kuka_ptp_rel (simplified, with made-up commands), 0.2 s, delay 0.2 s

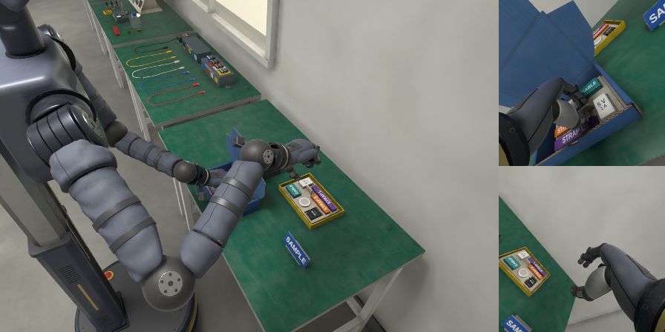R joints 18 57 -16 116 36 -53 18, 579 -331 1133, 41 -8 -91, 89 27 38, 48, tips 15 15 125, 23 78 125, 6 78 126, -10 40 66, -21 39 60. L joints 15 -1 -62 80 -31 -67 64, 453 -84 841, 17 4 -98, -98 9 -17, 16, tips 15 -32 124, 23 -62 125, 6 -63 125, -10 -40 62, -22 -40 57. Torso joints 859. Base. Camera 133 -811 1753, 36 63 -69, 87 -49 1

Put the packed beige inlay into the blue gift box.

R: PTP_REL {A1 -0.02, A2 0.01, A3 0.01, A4 0.06, A5 -0.03, A6 -0.03, A7 0.04}
R: GRIP(48.8)
L: PTP_REL {A1 -0.10, A2 0.20, A3 0.13, A4 1.41, A5 0.27, A6 -0.94, A7 -0.76}
L: GRIP(16.2)
